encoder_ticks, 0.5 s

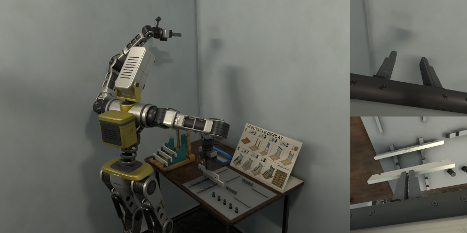R joints 53 86 -88 126 65 -64 69, 277 -348 113, 1 0 -100, -39 -92 0, 5. L joints 136 12 -74 60 -105 64 37, 539 -8 848, 90 -39 -17, -39 -92 0, 48. Torso joints 455. Base. Camera -1162 -1115 1018, 78 53 -33, 55 -84 -6
2655,3026,1045,3482,2791,1321,2829,5,3590,2184,1203,2732,853,2779,2466,48,455,0,0,2048

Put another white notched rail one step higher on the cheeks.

2752,2828,1067,3545,2810,1135,3043,0,3589,2186,1202,2735,852,2779,2468,48,456,0,0,2048
